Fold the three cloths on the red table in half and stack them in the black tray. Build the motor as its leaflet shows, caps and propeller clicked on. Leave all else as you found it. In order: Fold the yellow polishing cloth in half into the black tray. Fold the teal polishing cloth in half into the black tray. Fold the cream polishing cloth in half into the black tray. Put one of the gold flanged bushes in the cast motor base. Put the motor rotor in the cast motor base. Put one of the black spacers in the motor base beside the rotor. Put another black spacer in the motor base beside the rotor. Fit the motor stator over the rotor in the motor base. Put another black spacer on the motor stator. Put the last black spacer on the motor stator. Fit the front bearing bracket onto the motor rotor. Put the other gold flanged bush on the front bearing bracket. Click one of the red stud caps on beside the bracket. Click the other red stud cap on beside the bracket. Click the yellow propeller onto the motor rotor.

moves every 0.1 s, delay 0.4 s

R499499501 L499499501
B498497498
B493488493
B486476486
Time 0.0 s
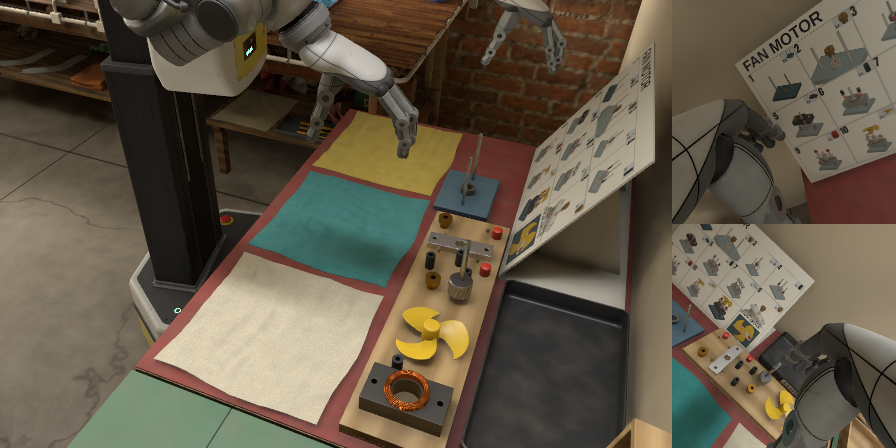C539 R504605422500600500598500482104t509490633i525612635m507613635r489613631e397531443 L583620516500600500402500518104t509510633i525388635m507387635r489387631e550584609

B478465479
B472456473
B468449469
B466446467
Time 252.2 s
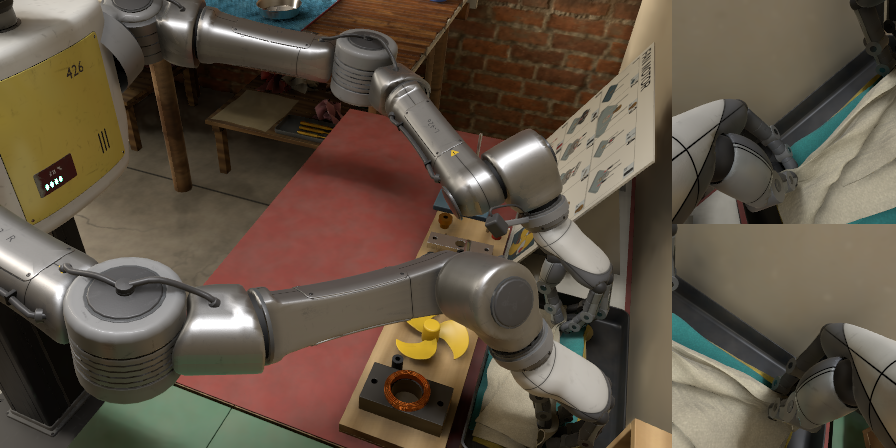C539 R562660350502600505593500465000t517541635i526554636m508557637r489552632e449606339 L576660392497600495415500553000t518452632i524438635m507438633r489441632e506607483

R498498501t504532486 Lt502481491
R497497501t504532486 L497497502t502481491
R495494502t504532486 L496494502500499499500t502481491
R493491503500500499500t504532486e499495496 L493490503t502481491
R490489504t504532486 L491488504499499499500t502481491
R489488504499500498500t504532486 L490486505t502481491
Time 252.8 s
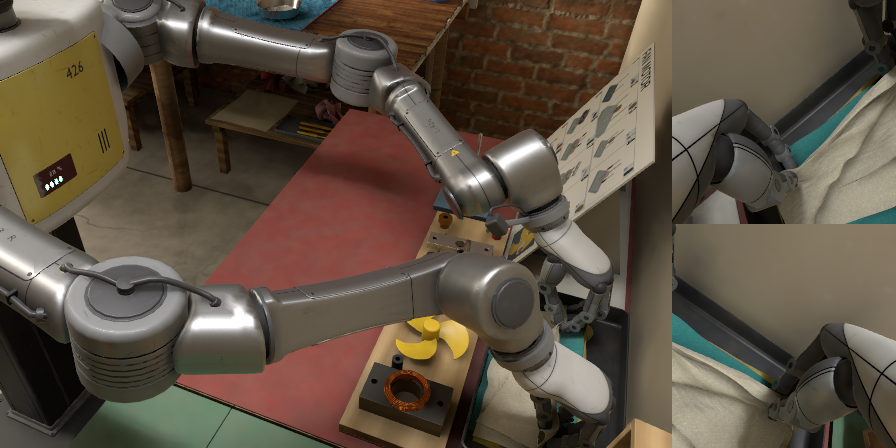C539 R562660350502600505593500465000t517541635i526554636m508557637r489552632e449606340 L576660392497600495415500553000t518452632i524438635m507438633r489441632e506607483

R488486504t504532486 L489485506499499499500t502481491
R488486505t504532486 L488484505t502481491
R488485505t504532486 L489484505500500499500t502481491
R489485505t504532486 L489484505t502481491
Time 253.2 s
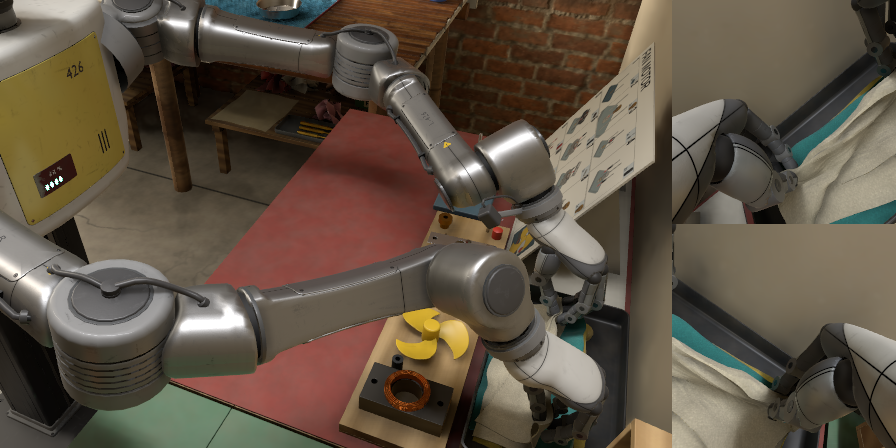C539 R560657351503600504593498464000t517541635i526554636m508557637r489552632e447604336 L574657393499600494414502552000t518452632i524438635m507438633r489441631e507606486

R489485504500500500500t504532486 L489484505t502481491
R488486505t504532486 L488486506t502481491e501491507
R488487504t504532486 L487488506t502481491
R488489505t504532486 L487491507t502481491
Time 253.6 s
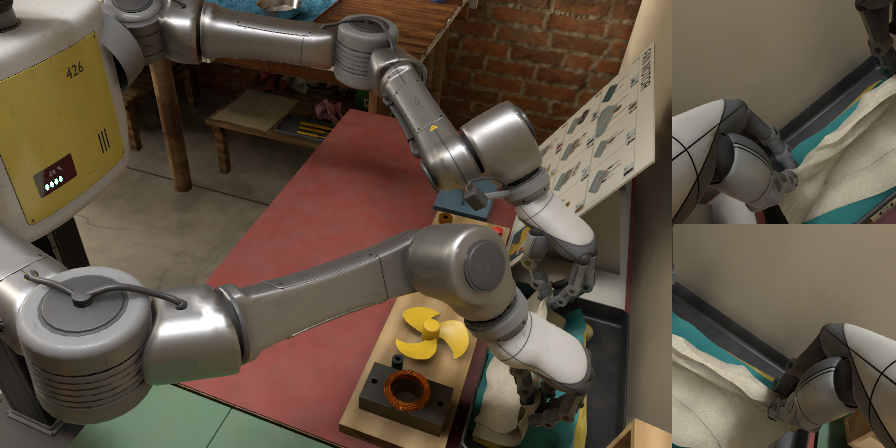C539 R556652353505600504593497464000t517541635i526554636m508557637r489552632e444602331 L570651395500600494414503551000t518452632i524438635m507438633r489441632e508604492

R489492504t504532486 L487493507t502481491
R491494504t504532486 L490495505t502481491
R494496503t504532486 L493497503t502481491
Rt504532486 L496498502t502481491
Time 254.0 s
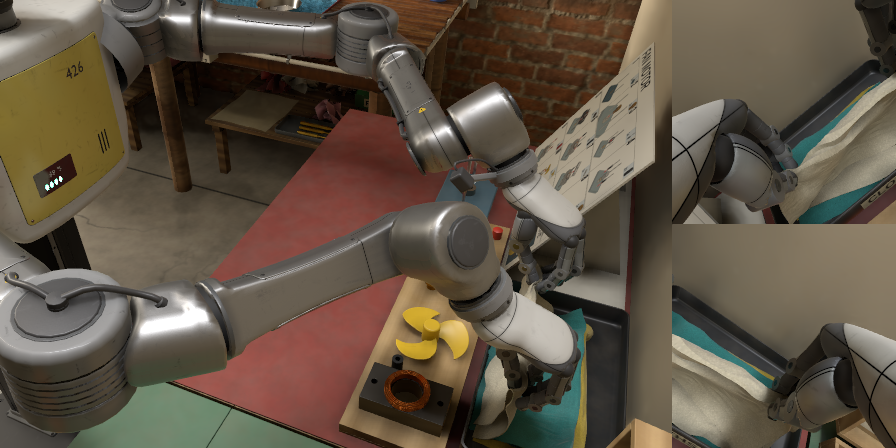C539 R551646354505600504593497464000t517541635i526554636m508557637r489552632e441599328 L565645397501600494414504551000t518452632i524438635m507438633r489441631e508601496

R498499500t504532486 Lt502481491
Rt504532486 Lt502481491
Rt504532486 Lt502481491
Rt504532486 Lt502481491
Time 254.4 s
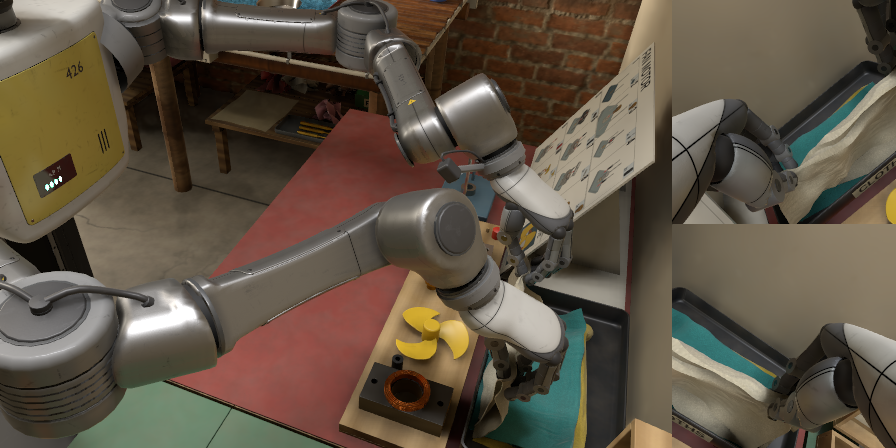C539 R548644356505600504593497464000t517541635i526554636m508557637r489552632e440598326 L562644399500600494414503551000t518452632i525438635m507438633r489441631e508600500

Rt504532486 Lt502481491
Rt504532486 Lt502481491
Rt504532486 Lt502481491
Rt504532486 Lt502481491
R499499500t504532486 L499500500t502481491
R500501499t504532486 L502503499t502481491
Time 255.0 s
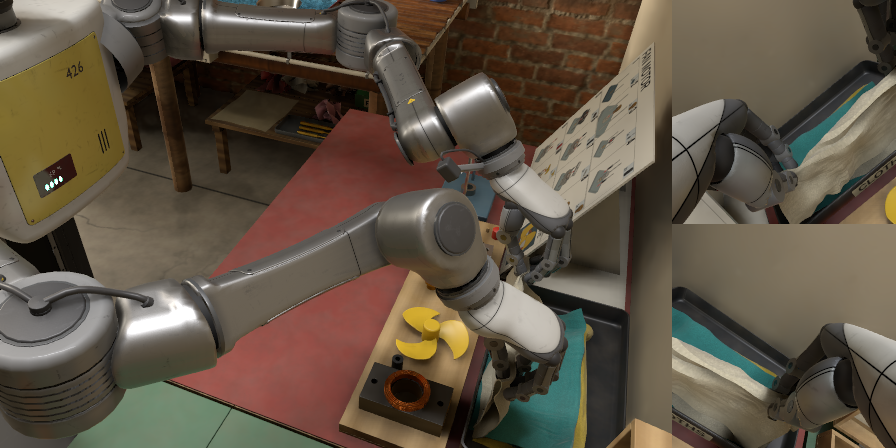C539 R548644356505600504593497464000t517541635i526554636m508557637r489552632e439598326 L562644399500600494414503551000t518452632i525438635m507438633r489441631e508600500

R502503498t504532486 L504506497t502481491
R504506497t504532486 L507509496t502481491
R506507497t504532486e506502507 L508510496t502481491
R508508497t504532486 L509511496500500500500t502481491
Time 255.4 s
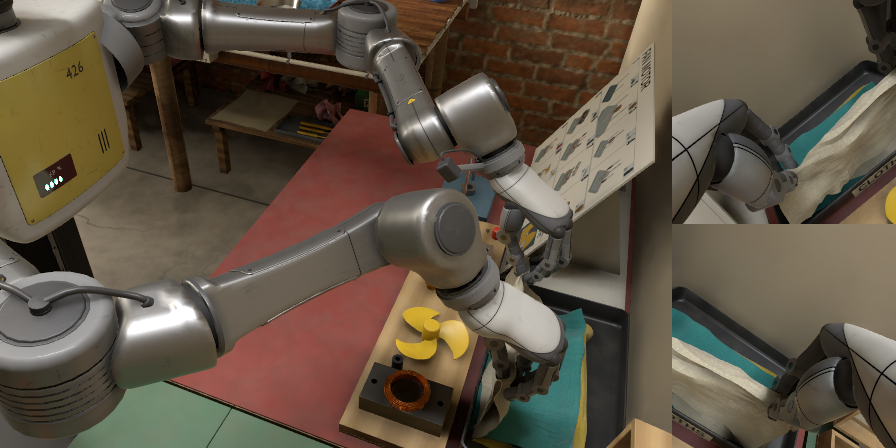C539 R548644356505600504593497464000t517541635i526554636m508557637r489552632e439598326 L562644399500600494414503551000t518452632i525438635m507438633r489441632e508600500

R509508497501500500500t504532486 L510512496500500501500t502481491
R509511496t504532486 L510513496t502481491
R510513495500500501500t504532486 L511513495500501500500t502481491
R511514495t504532486 L511512495t502481491
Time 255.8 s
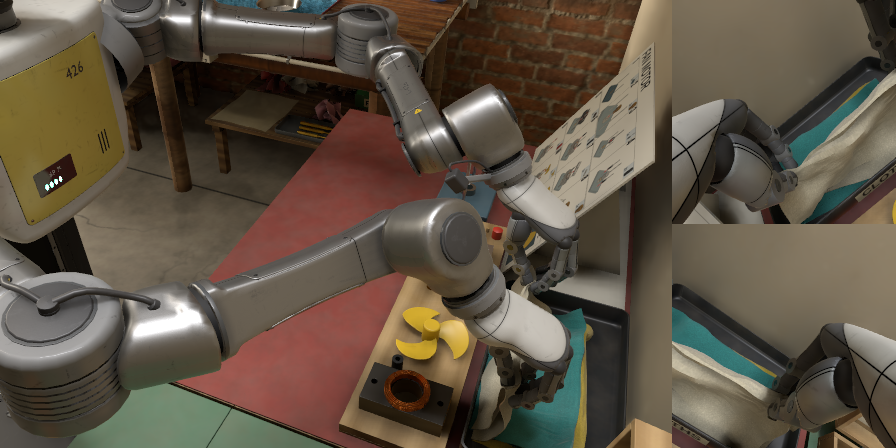C539 R550647355504600504593497464000t517541635i526554636m508557637r489552632e440599327 L565648398500600494414503551000t518452632i525438635m507438633r489441632e508602497

R512514494t504532486 L511512495501500500500t502481491
R511514495500500500500t504532486 L510511496t502481491
R510513495t504532486 L509509496500500500500t502481491
R508510496500500500500t504532486 L507507497500501500500t502481491
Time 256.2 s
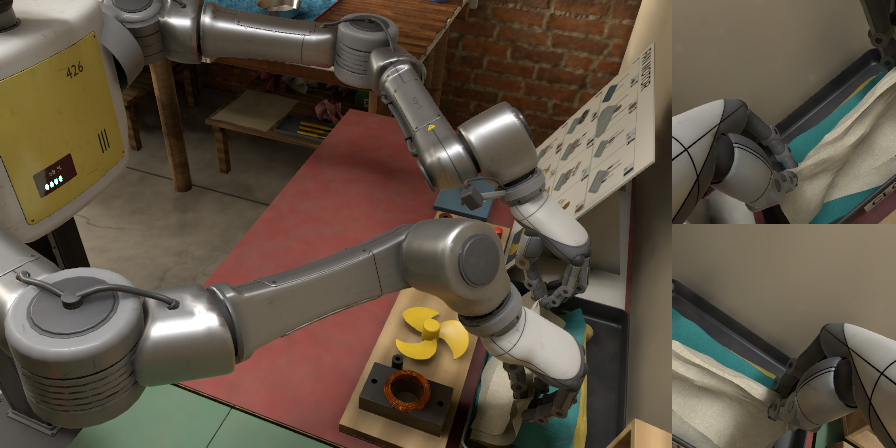C539 R555652353503600504593498464000t517541635i526554636m508557637r489552632e443601331 L569653396498600494415501552000t518452632i525438635m507438633r489441632e508605492

R506507498t504532486 L505505498t502481491
R503503499500500500500t504532486 L502502499500500500500t502481491
Rt504532486 Lt502481491
R498498500t504532486 Lt502481491
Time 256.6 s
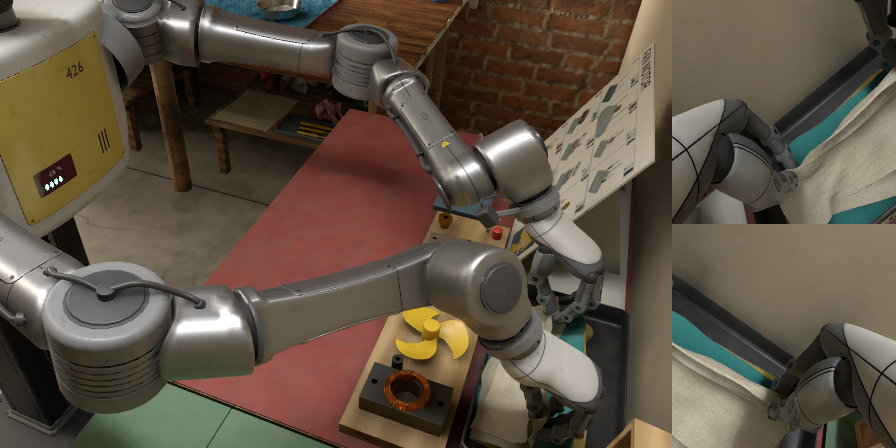C539 R560658351502600505593499464000t517541635i526554636m508557637r489552632e447604336 L574658394498600495415500552000t518452632i525438635m507438633r489441632e507607487

Rt504532486 Lt502481491
Rt504532486 Lt502481491
Rt504532486 Lt501481491
Rt503525490i496488495m498492495r500502500 L499500501t500488495i499511496m500501500r500498500
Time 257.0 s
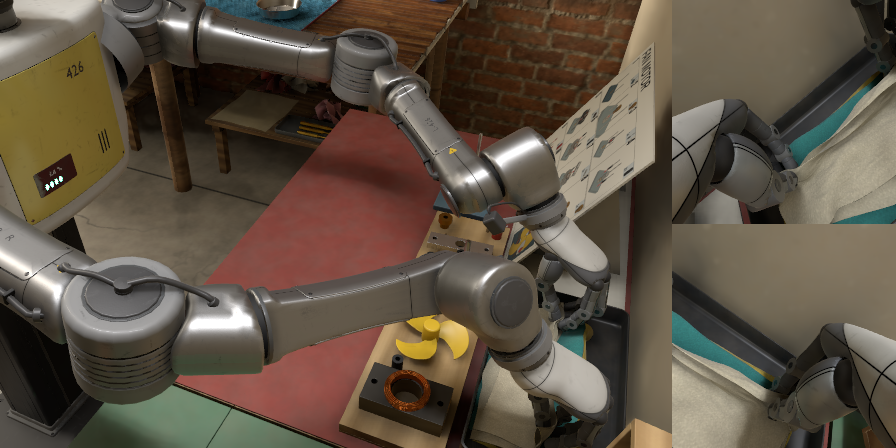C539 R562660350502600505594500465000t517541635i526554636m508557637r489552632e448605339 L576660393497600495415500553000t518452632i525438635m507438633r489441631e507608484

R499500500t502514496i498495498m498495497r500503500 L500500500t499501500i500503499m500499501r500496500
R500500500t500502499i499505500m498502498r500508500 L501499499t497514503i500494501m500494502r500491500
Rt501503499i499501499m499500499r500504500 L503499498t498512503i500497501m500498502r500495500
R501498499t500500499i499504499m500503499r500506500 L503498498t498514502i500493501m500495501r500494500
R503497498t500501499i499501499m500501499r500502500 L504498499t499504500i500499500m500499500r500499500
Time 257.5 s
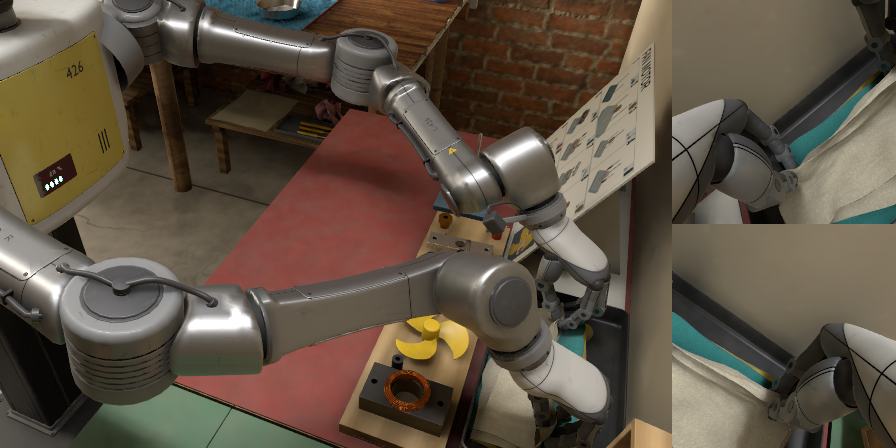C539 R562660350502600505594500465000t517541635i526555636m508557637r489552631e448605339 L576660393497600495415500553000t518452632i525438635m507438633r489441631e507608484

R504497499t500497499i499505499m500504499r500505500 L505497498t499504500i500496500m500496500r500496500
R504497499t500498500i500502500m500501500r500502500 L506497498t500501500i500499500m500499500r500499500
R504496498t499495500i500505500m500504500r500505500 L506495497t499504500i500496500m500496500r500496500
R505494497t499493501i501506501m500506501r500507500 L507494497t499506500i500494500m500494500r500494500
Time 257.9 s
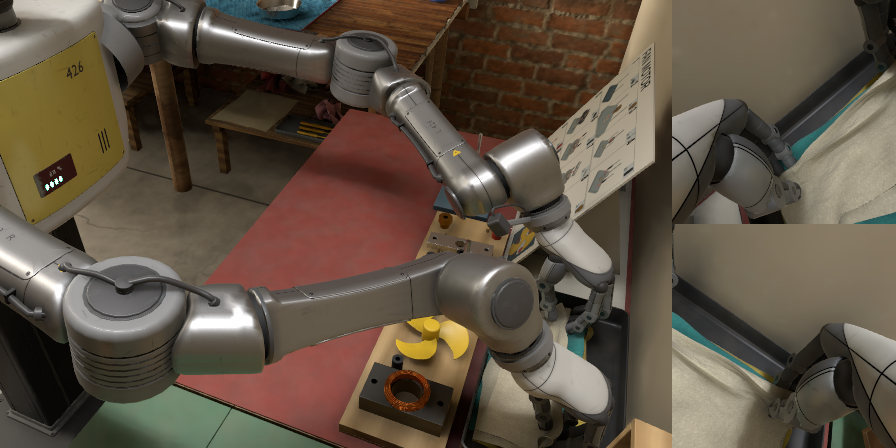C539 R562660349502600505594500465000t517542635i525558636m506559636r489558631e449605339 L577660392497600495415500553015t516465634i525434636m507434635r489433631e506608482

R505492497t498490500i500509500m500510500r500509500 L507492496t499506500i500493500m500493500r500494500
R505491498t499491500i500508500m500509500r500508500 L507490496r500496500
R504488499 L506488498i500498500r500498500
R502487499 L504487498
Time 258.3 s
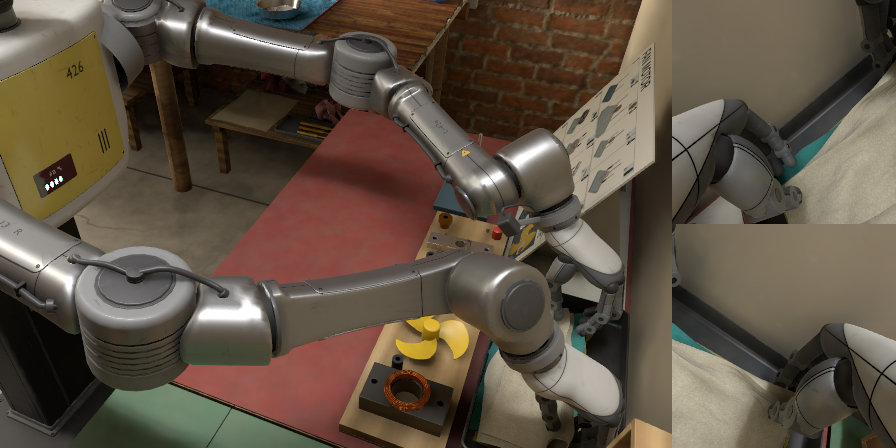C539 R565659349502600505594500465006t517540634i525562635m506562635r489562631e451605343 L580659391497600495415500553021t515468634i525431636m507431635r489430631e506607479

R499485500r500501500 L502485499
R498483501t500499500i500501500m500501500r500501500 L500483500
R496479502 L496480502e500489499
R494477504t500498500i500502500m500501500r500502500 L493477503e502486503
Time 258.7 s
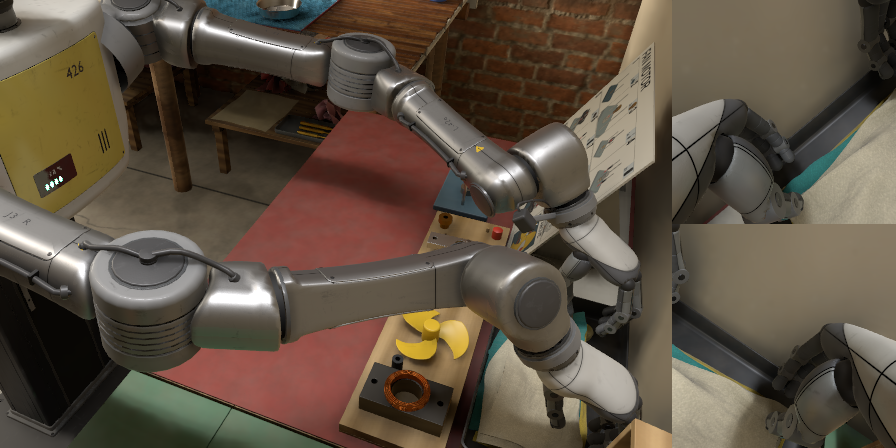C539 R568656347502600505594500465026t515530634i525572635m506572635r489572631e453603347 L584656390497600495415500553034t515474634i525424636m507424635r489424632e505605473

R491476504 L491475504
R490476505t500498500i500502500m500502500r500502500e497486493 L489476503t500501500i500499500m500499500r500499500
R489477504500500499500t500498500i500502500m500502500r500502500 L488477504500500499500
R487478505m500502500 L487478504499499499500
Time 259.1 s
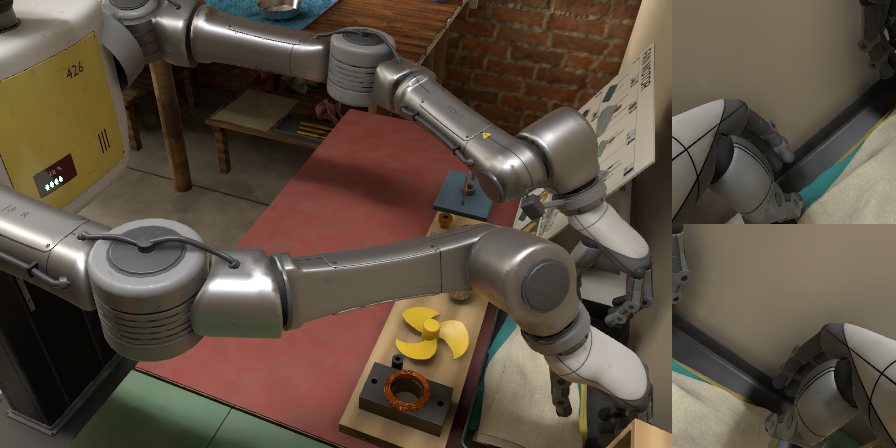C539 R568650348502600505594500465028t515529634i525573635m507573635r489573631e453600346 L585650389497600495415500553034t514474634i525424636m507424635r489424632e505601473

R485478506500500499500t500497500i500503500m500503500r500503500 L486479505499499499500t500502500i500498500m500499500r500498500
R484480507500500498500i500502500m500502500r500502500 L485480505499499499500i500499500r500499500
R486484506t500497500i500502500m500503500r500502500 L486484505t500502500i500499500m500498500r500498500
R489489504 L489489504i500499500m500499500
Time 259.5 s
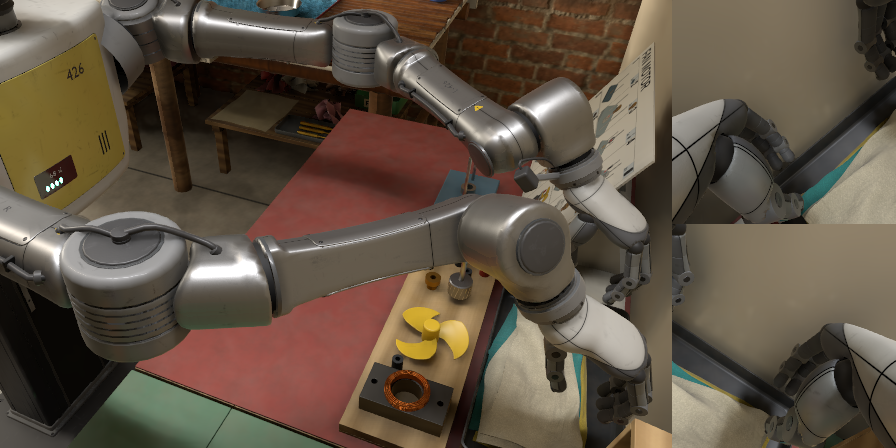C539 R565640349503600504593499465032t515527634i525575635m507575635r489576631e450594341 L581640390498600495415501552035t514475634i525423636m507423635r489423632e506596478

R493494503500500500500m500501500r500501500 L494495502500500500500
R497498501
L499499500
hold
